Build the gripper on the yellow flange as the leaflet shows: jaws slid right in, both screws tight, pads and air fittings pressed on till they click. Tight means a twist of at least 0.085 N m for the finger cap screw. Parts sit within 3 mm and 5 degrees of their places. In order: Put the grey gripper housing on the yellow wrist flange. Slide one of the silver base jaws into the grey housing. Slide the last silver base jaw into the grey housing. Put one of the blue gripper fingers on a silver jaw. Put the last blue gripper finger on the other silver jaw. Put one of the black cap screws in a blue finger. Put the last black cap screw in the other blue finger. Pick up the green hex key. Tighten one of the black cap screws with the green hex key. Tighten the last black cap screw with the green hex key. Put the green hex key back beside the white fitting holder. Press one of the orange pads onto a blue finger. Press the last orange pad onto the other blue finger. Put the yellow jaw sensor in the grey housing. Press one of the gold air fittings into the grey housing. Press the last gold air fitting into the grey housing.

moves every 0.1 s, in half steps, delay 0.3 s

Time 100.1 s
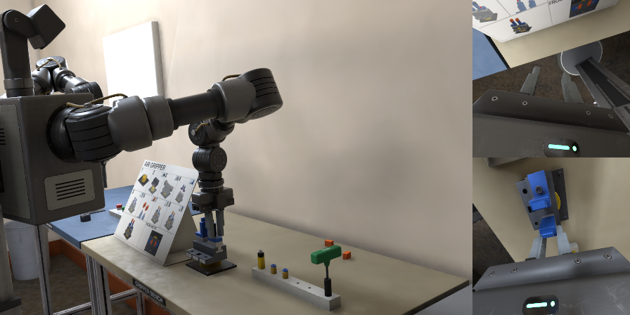C507 R480599582501600499581500559019e513502541 L390569633500600500509500400043e348475670

R500486500
R503472497500498500508
R517454483500488500500
R536442462500476500513
R566442435500458500500
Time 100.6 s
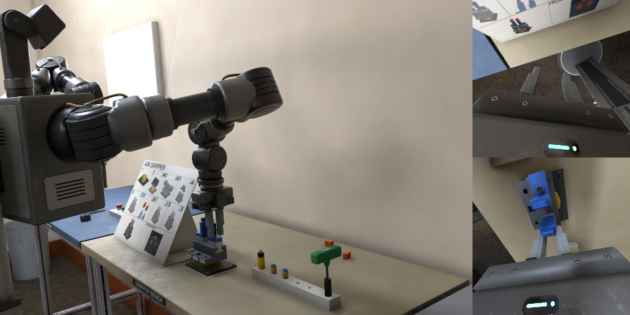C507 R480598582501600499581500559019e513501541 L390569633500600500509500400043e348475670

R591450412500444500504
R604464400500434500500e524482350
R608470396500432500500e514492349
R606478396499430501500e504500357
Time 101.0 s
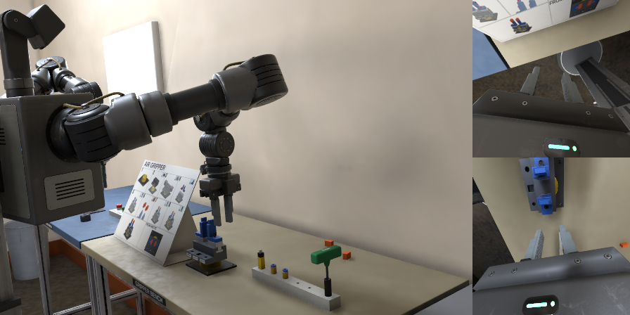C507 R488588574501600500568500573036e516495530 L390569633500600500509500400043e348475670

R606480399499430501504e496510368
R607484397500430500500e490518379
R608486396499430499500e486520389
R608490393499430499500e483522402
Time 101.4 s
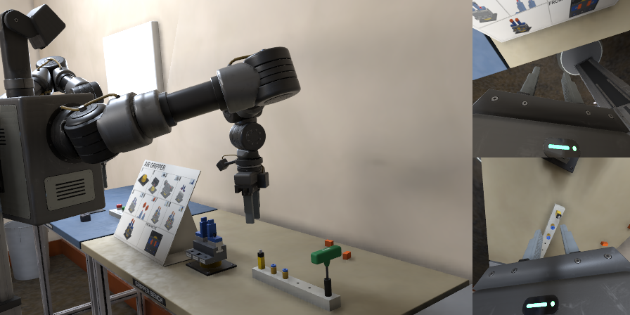C507 R509582555500600500530500595040e519493502 L390569633500600500509500400043e348475670

R607492392499428499503e481520419
R604498392499428499500
R596508398499432499500
R571524414499446499500
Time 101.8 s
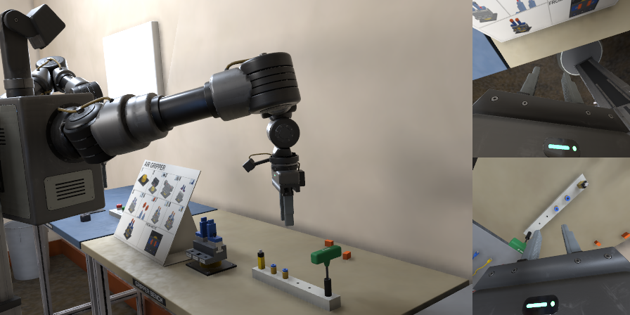C507 R529580535499600501485499599043e517497480 L390569633500600500509500400043e348475670

R544536435499462499500
R518534462498480496500
R503524484500492497504
R497512497
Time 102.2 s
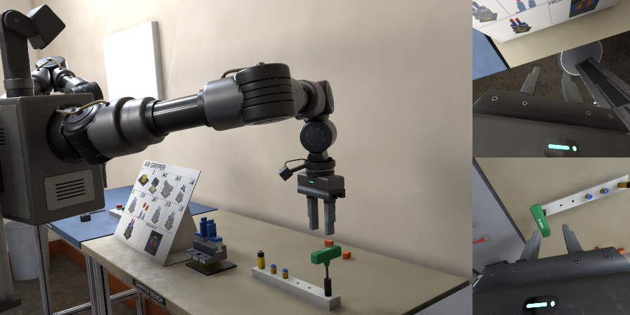C507 R545582517499600500447499585043e514502468 L390569633500600500509500400043e348475670

R496508499
R497504500499500499497
hold
hold
